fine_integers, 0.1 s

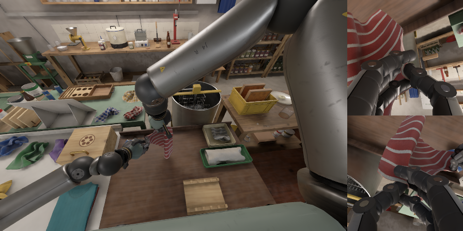R 490 7 336, 35 -5 -93, -39 90 -19, 0, tips 0 -6 145, 23 -5 144, 0 10 150, -23 -6 144. L 472 113 228, 69 -34 -63, 58 79 21, 0, tips 0 6 145, 23 5 144, 0 -9 150, -23 5 144. Base. Camera 134 -7 780, 68 -8 -73, -11 -99 0
48985,738,33632,-6034,27301,-1822,0,0,-639,14493,2303,-541,14402,0,958,15016,-2303,-553,14404,47192,11310,22754,8107,21101,-1024,0,0,626,14548,2303,517,14407,0,-894,14956,-2303,457,14407,0,0,0

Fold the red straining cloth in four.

48748,418,33240,-7574,27309,-1858,0,0,429,13982,2303,-488,14443,0,-535,14391,-2303,-501,14444,46917,11914,22944,9328,21285,-1299,0,0,-542,13990,2303,549,14389,0,485,14427,-2303,488,14389,21,-7,-1
